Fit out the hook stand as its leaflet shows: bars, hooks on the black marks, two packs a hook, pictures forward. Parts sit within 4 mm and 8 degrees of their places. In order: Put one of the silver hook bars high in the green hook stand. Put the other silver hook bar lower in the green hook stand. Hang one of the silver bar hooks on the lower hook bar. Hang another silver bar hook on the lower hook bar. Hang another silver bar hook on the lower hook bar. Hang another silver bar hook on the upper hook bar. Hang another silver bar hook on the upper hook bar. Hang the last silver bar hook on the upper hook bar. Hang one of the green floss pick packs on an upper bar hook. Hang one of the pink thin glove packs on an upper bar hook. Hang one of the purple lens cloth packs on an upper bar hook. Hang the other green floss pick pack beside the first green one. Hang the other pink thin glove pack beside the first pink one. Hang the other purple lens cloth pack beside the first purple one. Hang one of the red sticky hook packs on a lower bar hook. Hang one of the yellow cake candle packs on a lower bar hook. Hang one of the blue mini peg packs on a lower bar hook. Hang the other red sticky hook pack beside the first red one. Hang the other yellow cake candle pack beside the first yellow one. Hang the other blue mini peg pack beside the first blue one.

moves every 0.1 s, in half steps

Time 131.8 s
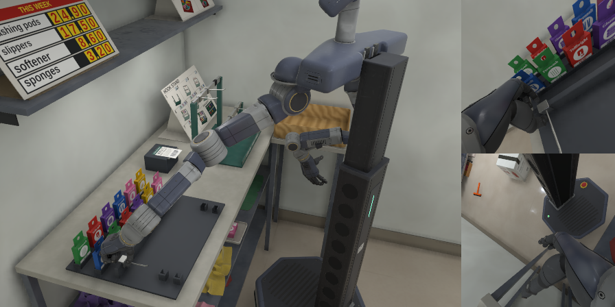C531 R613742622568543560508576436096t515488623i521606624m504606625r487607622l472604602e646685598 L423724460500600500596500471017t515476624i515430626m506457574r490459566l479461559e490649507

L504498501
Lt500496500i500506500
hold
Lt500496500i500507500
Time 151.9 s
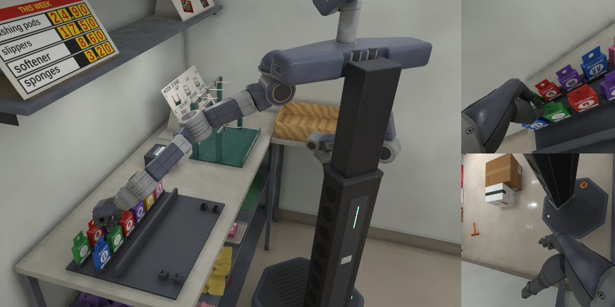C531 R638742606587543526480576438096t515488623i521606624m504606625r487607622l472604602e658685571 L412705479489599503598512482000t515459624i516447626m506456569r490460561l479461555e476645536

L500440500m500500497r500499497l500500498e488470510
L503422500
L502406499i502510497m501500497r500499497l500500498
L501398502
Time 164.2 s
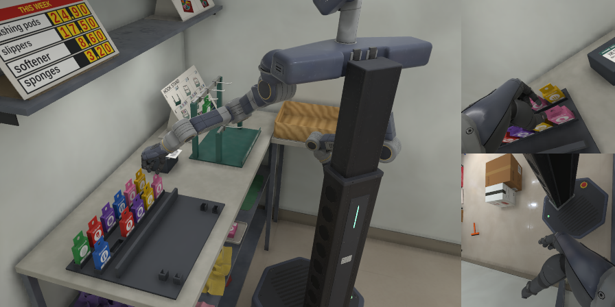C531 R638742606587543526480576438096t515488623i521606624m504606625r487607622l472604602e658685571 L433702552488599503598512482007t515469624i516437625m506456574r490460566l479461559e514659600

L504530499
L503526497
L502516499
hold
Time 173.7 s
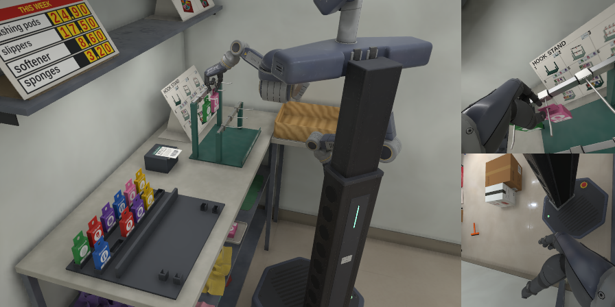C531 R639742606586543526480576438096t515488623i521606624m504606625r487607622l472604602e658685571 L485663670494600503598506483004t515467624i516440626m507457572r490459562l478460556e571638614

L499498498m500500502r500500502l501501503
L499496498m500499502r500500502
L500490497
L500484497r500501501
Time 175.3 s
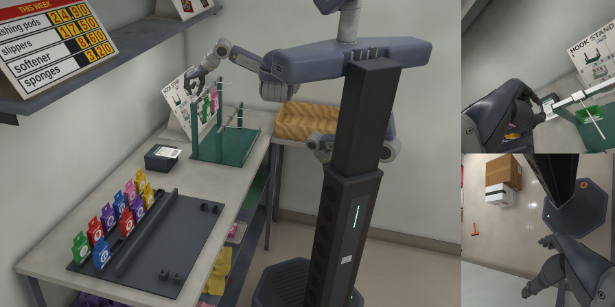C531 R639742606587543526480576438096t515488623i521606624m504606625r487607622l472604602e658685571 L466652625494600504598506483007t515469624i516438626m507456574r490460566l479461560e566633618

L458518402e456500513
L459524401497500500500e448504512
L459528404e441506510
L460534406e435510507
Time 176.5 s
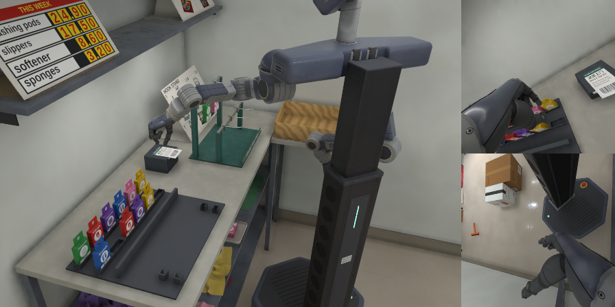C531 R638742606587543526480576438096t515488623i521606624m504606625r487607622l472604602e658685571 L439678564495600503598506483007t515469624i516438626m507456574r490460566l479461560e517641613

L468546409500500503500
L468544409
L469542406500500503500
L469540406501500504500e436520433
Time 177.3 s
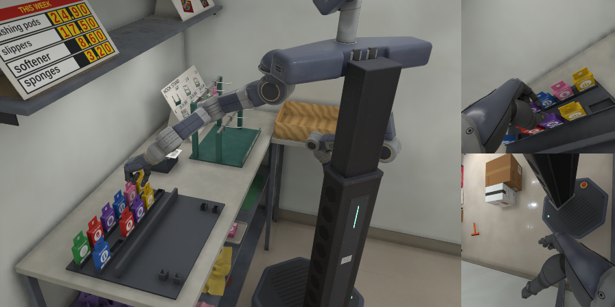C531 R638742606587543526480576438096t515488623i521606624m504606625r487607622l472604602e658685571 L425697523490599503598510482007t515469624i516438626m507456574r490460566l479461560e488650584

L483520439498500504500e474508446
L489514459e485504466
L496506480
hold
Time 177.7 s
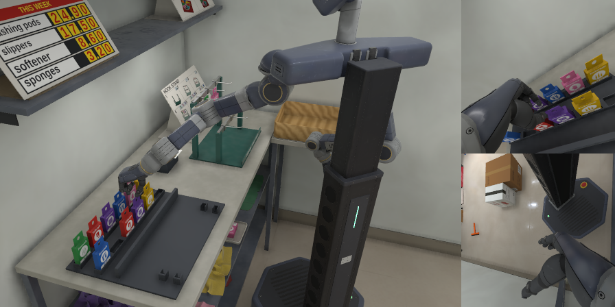C531 R638742606587543526480576438096t515488623i521606624m504606625r487607622l472604602e658685571 L422700516489599503598511482007t515469624i516438626m507456574r490460566l479461560e484651575

hold
hold
hold
L503498500
L506498501
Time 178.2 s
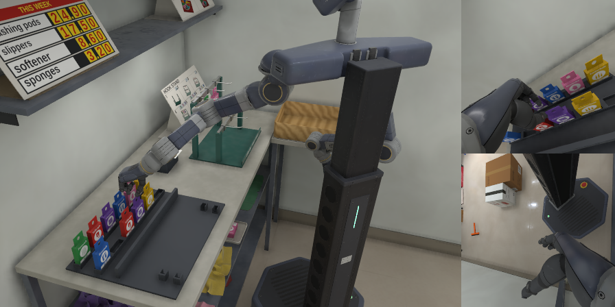C531 R638742606587543526480576438096t515488623i521606624m504606625r487607622l472604602e658685571 L422700516489599502598512482007t515469624i516438626m507456574r490460566l479461560e484651575

hold
L503498500
hold
hold
L503512500
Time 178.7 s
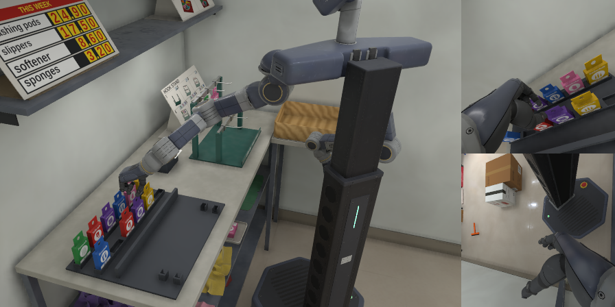C531 R638742606587543526480576438096t515488623i521606624m504606625r487607622l472604602e658685571 L422700516489599502598512482007t515469624i516438626m507456574r490460566l479461560e485651575

L503526500
L502530499
L503526497
L503516497
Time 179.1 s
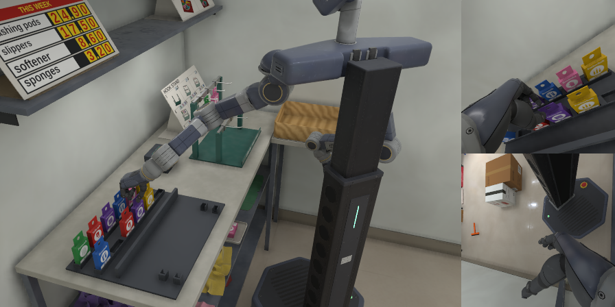C531 R638742606587543526480576438096t515488623i521606624m504606625r487607622l472604602e658685571 L422706516489599503598511482007t515469624i516438626m507456574r490460566l479461560e486654575

hold
hold
Lt500495500i500505500
Li500506500
Lt500495500i500506500
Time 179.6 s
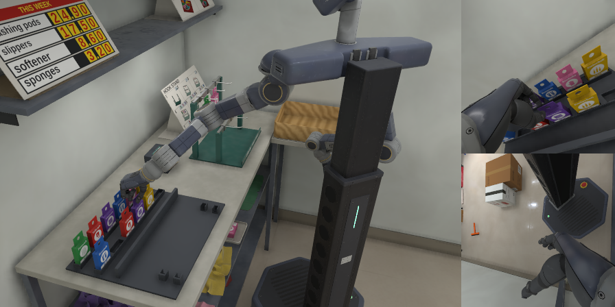C531 R638742606587543526480576438096t515488623i521606624m504606625r487607622l472604602e658685571 L422707516489599502598512482002t515466624i516442626m507456574r490460566l479461560e486655574

Lt500495500i501506500
Lt500495500i501506500
Lt500495500
hold
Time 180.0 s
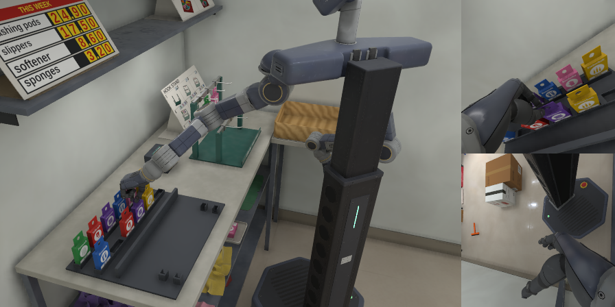C531 R638742606587543526480576438096t515488623i521606624m504606625r487607622l472604602e658685571 L422707516489599502598512482000t515461625i517448626m507456574r490460566l479461560e486655574

L503498500t501495498i501506498m500501499r500500499l500499499
Lt501490496i501510497m500500497r500500497l501500497
hold
Li501507497m500500497r500500497l501499497
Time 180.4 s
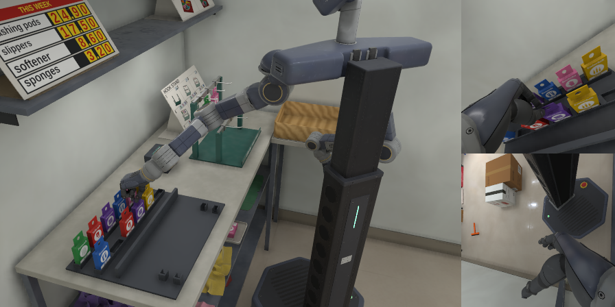C531 R638742606587543526480576438096t515488623i521606624m504606625r487607622l472604602e658685571 L422707516489599502598512482000t515462625i517449625m507456572r490460564l479461558e486655575

L502494499t501491497m500500497r500500497l501500497
L502480499m500500497l501500498
L502462499i502509497m500500497r500500497l500500498e490482503
L504442499e485472504
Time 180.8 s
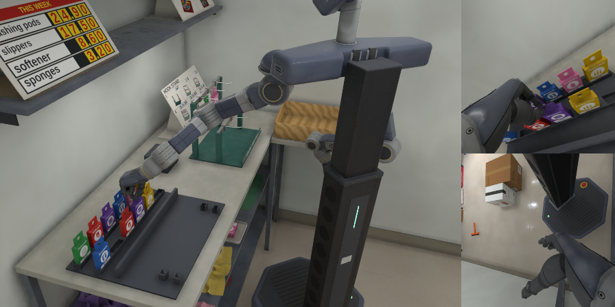C531 R638742606587543526480576438096t515488623i521606624m504606625r487607622l472604602e658685571 L422703516489599502598512482000t515460624i517448626m507456568r490460561l479461555e485653575

L503422500m500500497r500499497l500500498e483468504
L502406499e480462504
L500398500t502491497m500500497r500499498l500499498e477456501
L503396503e478454502
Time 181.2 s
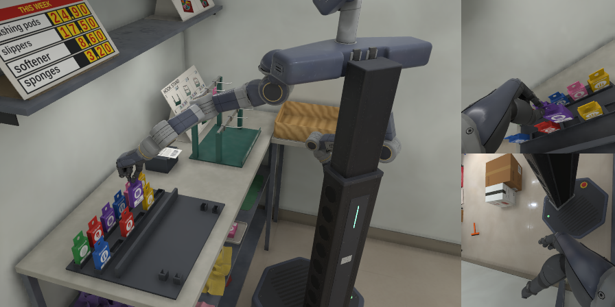C531 R638742606587543526480576438096t515488623i521606624m504606625r487607622l472604602e658685571 L422683516489599502598512482000t515460624i518448626m507456565r490459558l479460552e481644576

L505400506e483456504
L514418517m500499498r500499499l500499499e492466512
L523440530e503478526
L540468548e520496543
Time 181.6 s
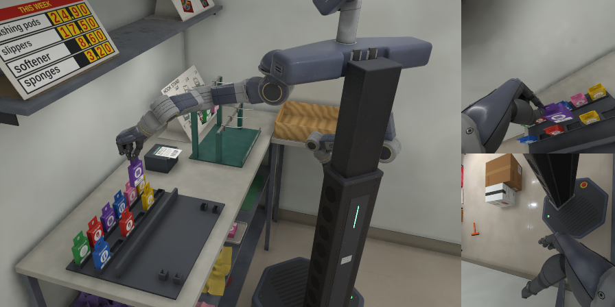C531 R638742606587543526480576438096t515488623i521606624m504606625r487607622l472604602e658685571 L425665520489599502598512482000t515460624i518448626m507455563r490458557l478459551e480637580

L557488565r499499499l500499500e538510562
L567500574e553518570
L570506577e565522571
L570506577e574522573
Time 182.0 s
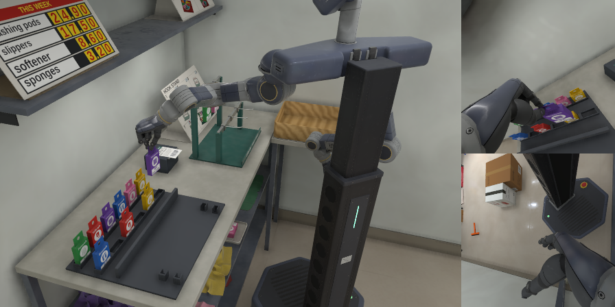C531 R638742606587543526480576438096t515488623i521606624m504606625r487607622l472604602e658685571 L438664536488599502598512482000t515460624i518448626m507455562r489457556l478458551e491640595

L569504580e583520569
L569502580e593518565
L569500580e606516558
L568498581e619512552
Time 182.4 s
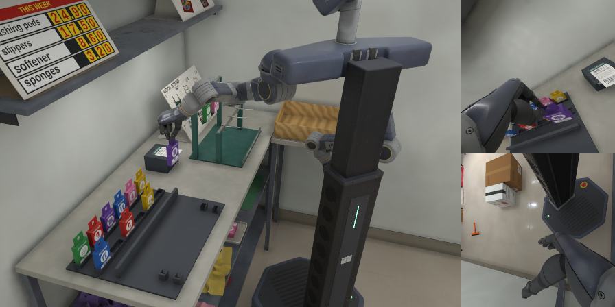C531 R638742606587543526481576438096t515488623i521606624m504606625r487607622l472604602e658685571 L453665555488599502598512482000t515460624i518448626m507455562r489457556l478458551e512645609

L565494581e631508545
L565492581e641506531
L564490582e648506515
L562488584e654506497
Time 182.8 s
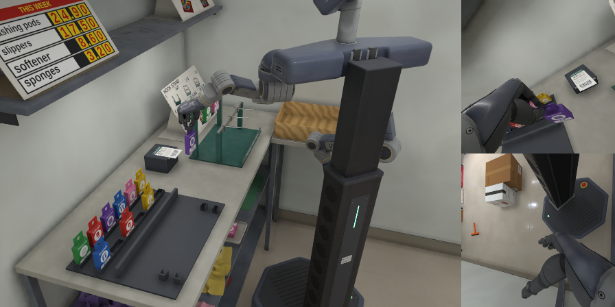C531 R638742606587543526480576438096t515488623i521606624m504606625r487607622l472604602e658685571 L466664571489599502598512483000t515460624i518448626m507455562r489457556l478458551e544647616

L560488585e653504477
L559486586
L557486588
L556484589
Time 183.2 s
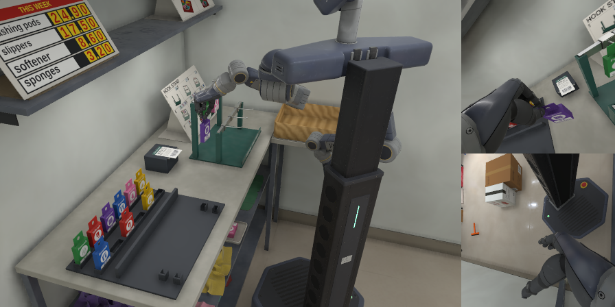C531 R639742606587543526480576438096t515488623i521606624m504606625r487607622l472604602e658685571 L481661593489599502598512482000t515460624i518448626m507455562r489457556l478458551e575647608

L556484589
L553482589
L550482588t503491497i500508497
L549482590
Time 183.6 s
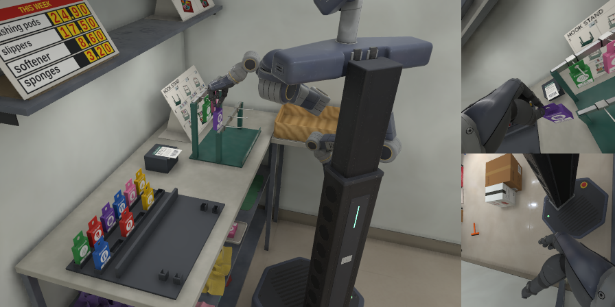C531 R639742606587543526480576438096t515488623i521606624m504606625r487607622l472604602e658685571 L492657613489599502598512482000t515460624i517448626m507455562r489457556l478458551e590648598

L547482591e524486488
L546482592e516482497
L544482593e507482505
L541484593e499480511
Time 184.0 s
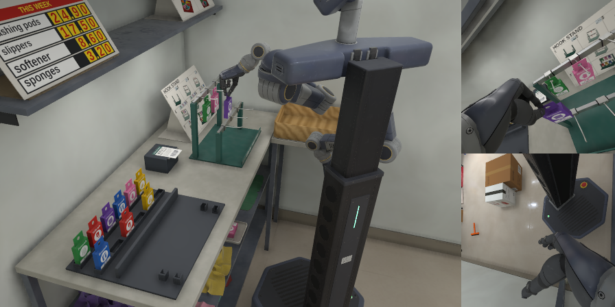C531 R639742607586543526480576438096t515488623i521606624m504606625r487607622l472604602e658685571 L503653634489599502598511482000t516460624i516448626m507455562r489457556l478458551e593644596

L537484594e494478518
L533486595e489476525
L531488597e483474530
L527490598e477472532
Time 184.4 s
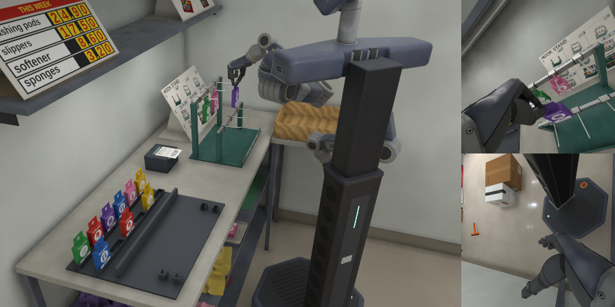C531 R639742607586543526480576438096t515488623i521606624m504606625r487607622l472604602e658685571 L511650656489599502598511482000t516460624i516448626m507455562r489457556l478458551e591639601

L521496600e470472536
L514504601e462472539
L505516597e455476540
L494530583e451484535
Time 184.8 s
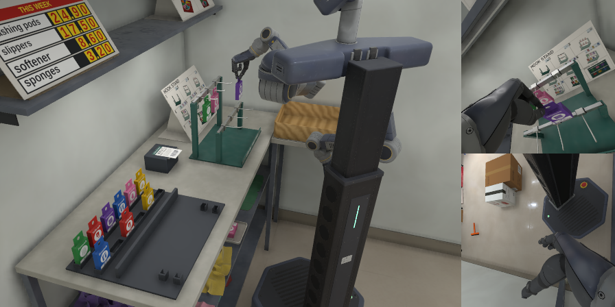C531 R639743607586543526480576438096t515488623i521606624m504606625r487607622l472604602e658685571 L514651679489599501598511483000t516460624i516448626m507455562r489457556l478458551e583633610

L483542564
L481544539
L483536517
L490520503
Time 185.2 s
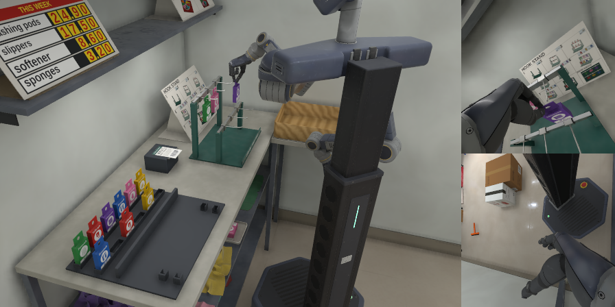C531 R638742607587543526480576438096t515488623i521606624m504606625r487607622l472604602e658685571 L511660689489599502598511483000t516460624i516448626m507455562r489457556l478458551e575633614

hold
hold
hold
hold
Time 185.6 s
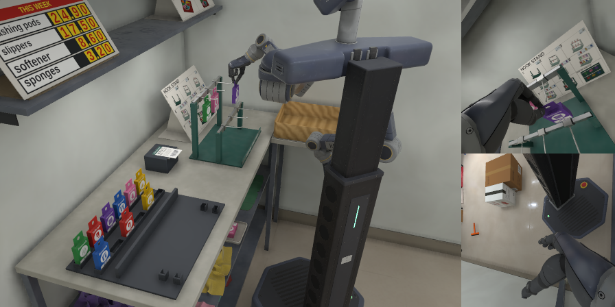C531 R639742606586543526480576438096t515488623i521606624m504606625r487607622l472604602e658685571 L510661689489599502598511482000t516460624i516448626m507455562r489457556l478458551e574634614

hold
L499498496
L498498494
hold
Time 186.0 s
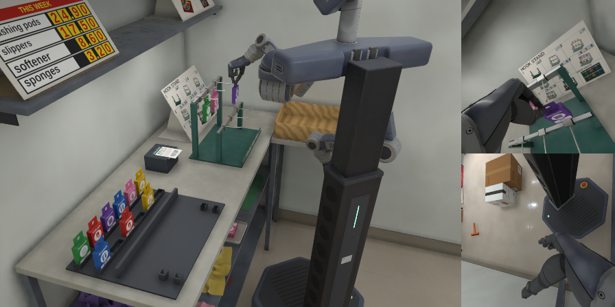C531 R639742607586543526480576438096t515488623i521606624m504606625r487607622l472604602e658685571 L510661689489599502598511482000t516460624i516448626m507455562r489457556l478458551e574634614

hold
hold
L490502501
L478504502503502500500t501491497
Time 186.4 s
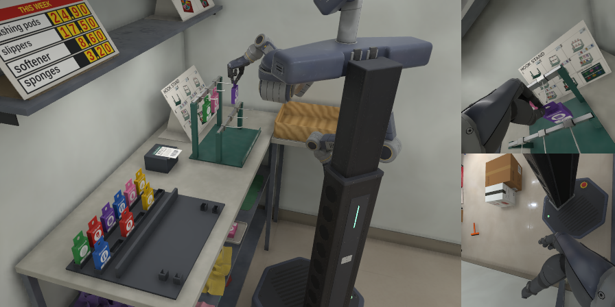C531 R639742607586543526480576438096t515488623i521606624m504606625r487607622l472604602e658685571 L509661690489599502598511482000t516460624i516448626m507455562r489457556l478458551e574634614

L477504504
L478502502
L480502504
L477504504
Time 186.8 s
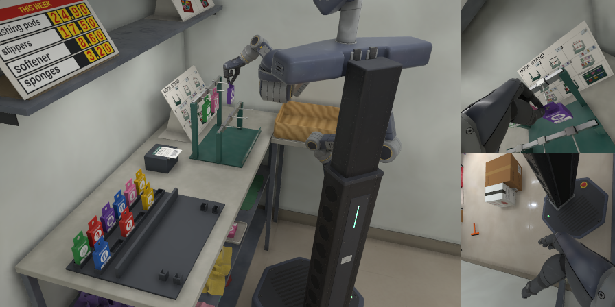C531 R639742607586543526480576438096t515488623i521606624m504606625r487607622l472604602e658685571 L504662691489599503598511482000t515460624i516448626m507455562r489457556l478458551e571634616

L470504504
L462502508
L459500511
L461500509
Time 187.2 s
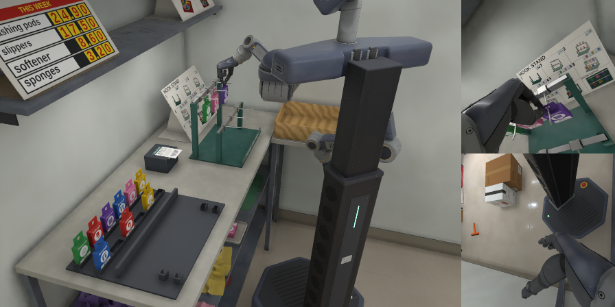C531 R639742607586543526480576438096t515488623i521606624m504606625r487607622l472604602e658685571 L497663693489599503598511482000t515460624i516448626m507455562r489457556l478458551e565633618

L473502505502502499500
L486504502502504499500
L494502499e497494503
hold
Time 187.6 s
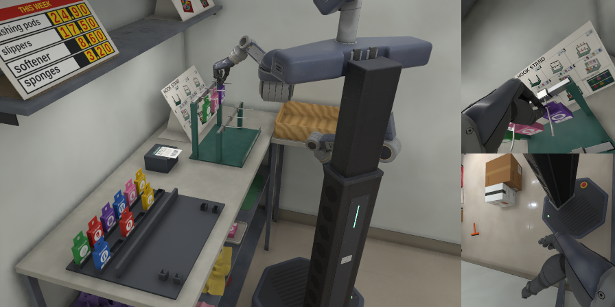C531 R639742606587543526480576438096t515488623i521606624m504606625r487607622l472604602e658685571 L492664695490599504597511480000t515460624i516448626m507455562r489457556l478458551e562632619

hold
hold
L500498497500498500500t501493498i501506498
Lt500498499i500502499
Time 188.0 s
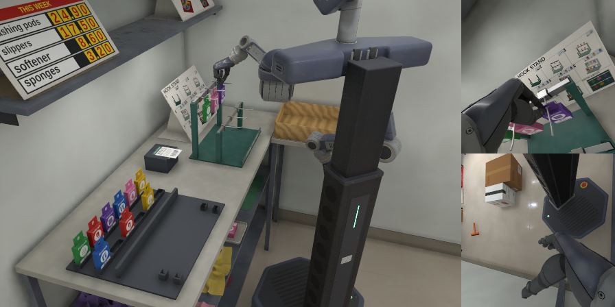C531 R639742606587543526480576438096t515488623i521606624m504606625r487607622l472604602e658685571 L493664695490599504597511481000t515460624i516448626m507455562r489457556l478458551e562632619

L500496497t500501500i500499500
L500494497t500502500i500498500
L500490497t500503500i499497500
L500484497t500504500i499496500
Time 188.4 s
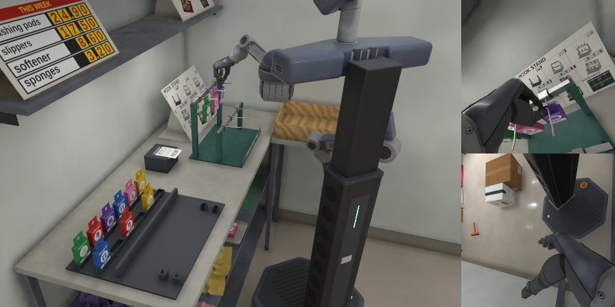C531 R639742607587543526480576438096t515488623i521606624m504606625r487607622l472604602e658685571 L493662695490599503598511481000t515463624i516445626m507455562r489457556l478458551e562631619

L500476497t500505500i499493500m500501505r500501502l501502503
L498470491t500503500m500501504r500502506l500501503
L489472475m500501507r500501504l500501504
L484476456t501502500i500497500m500500503l500501502
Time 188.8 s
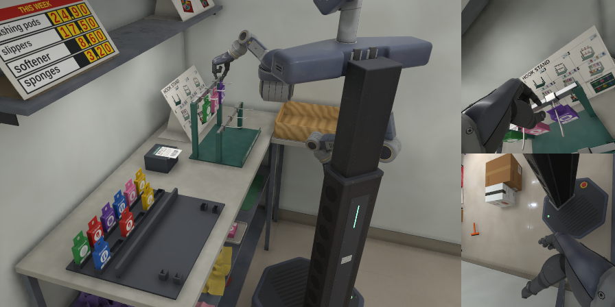C531 R639742607587543526480576438096t515488623i521606624m504606625r487607622l472604602e658685571 L491657691490599504598511481004t515467624i515439626m507456568r490459561l478460555e563629619

L473476434r500500502l501502504
L464476416t500502500m500500502e528508490
L460478406e525502492
L458478402r500500502l501500502e518504493
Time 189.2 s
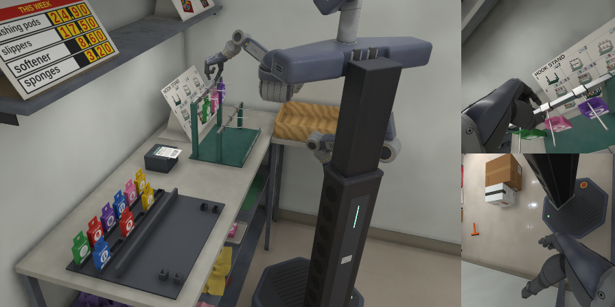C531 R639742606587543526480576438096t515488623i521606624m504606625r487607622l472604602e658685571 L483652673490599504598511481007t515469624i516438626m507456571r490459563l478461558e569631617

L455482402497498500500m499500502e507504496
L453484403r500500502
L453488403m500500502
L454492401m500500502r500501501e493496504
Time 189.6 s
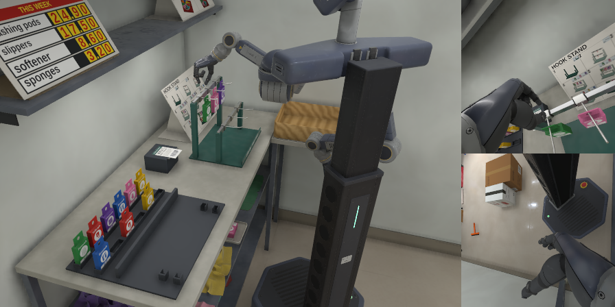C531 R639742607587543526480576438096t515488623i521606624m504606625r487607622l472604602e658685571 L473649651490599503598510481007t515469624i516437626m506457573r490459565l479461559e570632617

L452494402m500500502e485492507
L453496403r500501501e475490511
L453502403e471492512
L451506403e462492514
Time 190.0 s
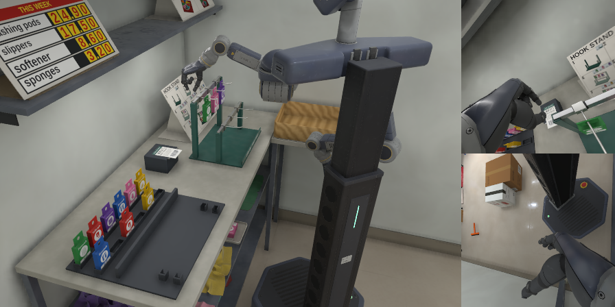C531 R639742606587543526480576438096t515488623i521606624m504606625r487607622l472604602e658685571 L464649633490599503598510481007t515469624i516437626m506457574r490460566l479461559e565630619

L451508403
L452512405
L452516405
L452520405
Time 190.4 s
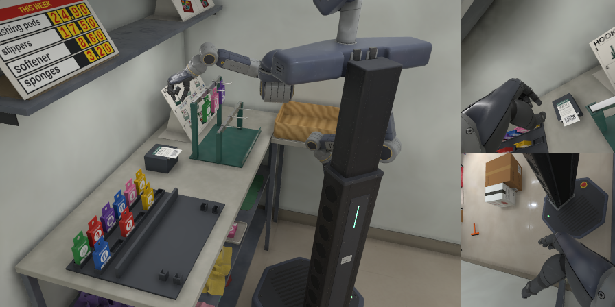C531 R638742606587543526480576438096t515488623i521606624m504606625r487607622l472604602e658685571 L451652609490599503598510481007t515469624i516437626m506457574r490460566l479461559e552629622

L453522406e423492504
L453524406
L453526406
L456528407
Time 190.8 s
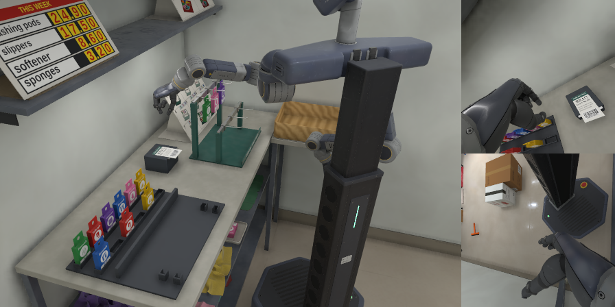C531 R638742606587543526480576438096t515488623i521606624m504606625r487607622l472604602e658685571 L440658588490599503598510481007t515469624i516437626m506457574r490460566l479461559e533628621

L457530408
L457532408e412506472
L457532408e410504463
L459530407e412508456
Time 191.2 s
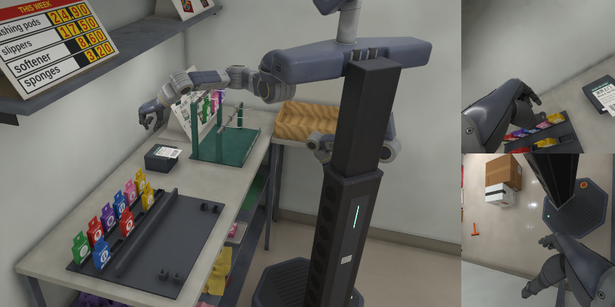C531 R638742606587543526480576438096t515488623i521606624m504606625r487607622l472604602e658685571 L430665568490599503598510481007t515469624i516437626m506457574r490460566l479461559e513630615

L459532407e415510448
L460532408
L462532407497500503500
L462532407494500502500
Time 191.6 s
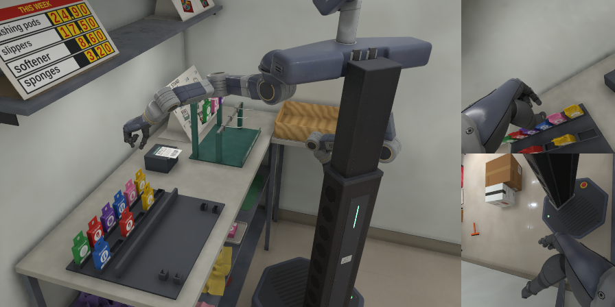C531 R638742606587543526480576438096t515488623i521606624m504606625r487607622l472604602e658685571 L420673547490599502598511481007t515469624i516437626m506457574r490460566l479461559e495633602

L463532409493500504500e446516435
L463530409491500505500e453514438
L464530407488498505500e460518437
L464530407484498506500e467522436
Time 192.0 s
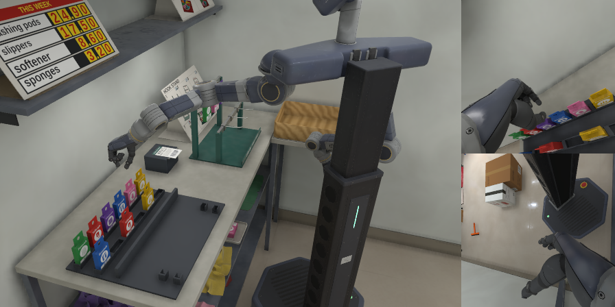C531 R638742606587543526480576438096t515488623i521606624m504606625r487607622l472604602e658685571 L411680526487599494597511480007t515469624i516437626m506457574r490460566l479461559e483637587

L464530410482500507500e473520437
L466530409484500508500e476520434
L464528407482500507500e479516434
L464528407481500508500
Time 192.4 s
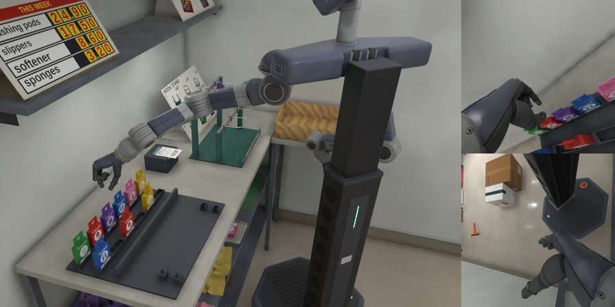C531 R638742606587543526480576438096t515488623i521606624m504606625r487607622l472604602e658685571 L403688505483597481597513478007t515469624i516437626m506457574r490460566l479461559e478640572

L466526409481500508500
L467526408478500508500
L467526408478500508500
L466526409479500509500e496504423
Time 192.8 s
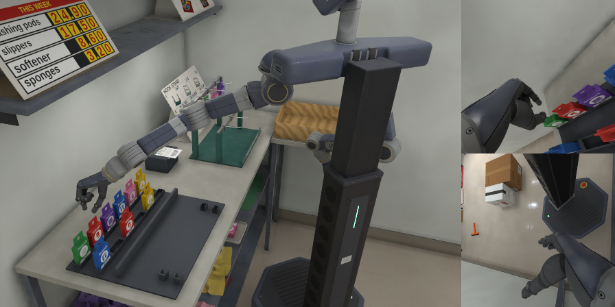C531 R638742606587543526480576438096t515488623i521606624m504606625r487607622l472604602e658685571 L395694484479592467596514476007t515469624i516437626m506457574r490460566l479461559e475644555

L468524415481500508500e498500423
L473522424482498507500e502500428
L480516441485500507500
L486510462490500506500
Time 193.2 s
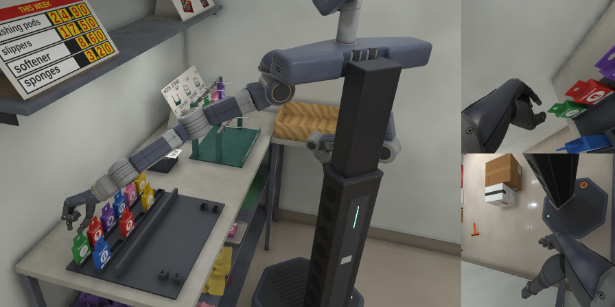C531 R638742606587543526480576438096t515488623i521606624m504606625r487607622l472604602e658685571 L389699468475587457596515475007t515469624i516437626m506457574r490460566l479461559e476644539

L494504484
L500500497
hold
hold
hold
